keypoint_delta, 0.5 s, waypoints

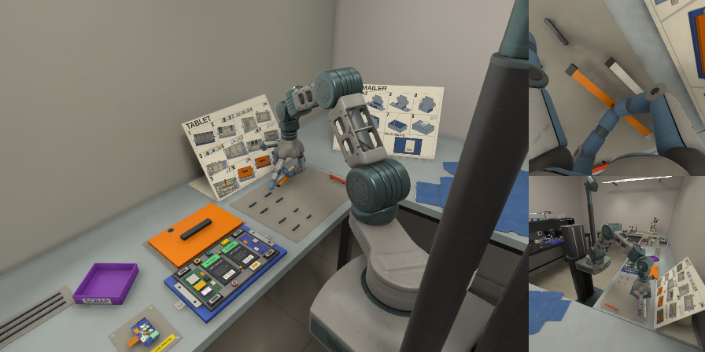R 68 625 1038, 0 100 0, 55 0 84, 160, tips 0 -127 135, 8 0 143, 0 118 142, -8 0 143. Base. Camera 1473, -2 52 86, 100 4 0

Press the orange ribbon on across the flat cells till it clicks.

R461480420622501472374499528t500501500i497500498m500502498r502500498 B500500500
